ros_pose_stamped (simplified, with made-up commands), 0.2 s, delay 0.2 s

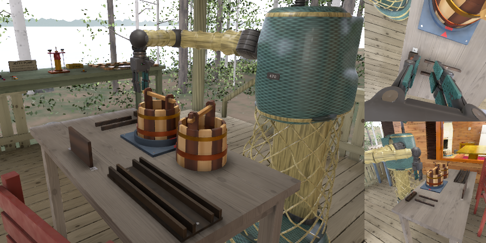R 546 -508 968, 0 1 -100, 100 -4 0, 34. Base. Camera 1326 687 1271, -63 -71 -32, -75 66 1
pose: {position: {x: 0.5463, y: -0.5077, z: 0.9684}, orientation: {x: -0.722, y: -0.692, z: -0.001, w: 0.003}}
gripper: {position: 0.0339}
base: {forward: 0.0000, left: 0.0000, turn_left: 0.000}

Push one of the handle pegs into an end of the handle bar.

pose: {position: {x: 0.5120, y: -0.5656, z: 0.9061}, orientation: {x: -0.722, y: -0.692, z: 0.000, w: 0.002}}
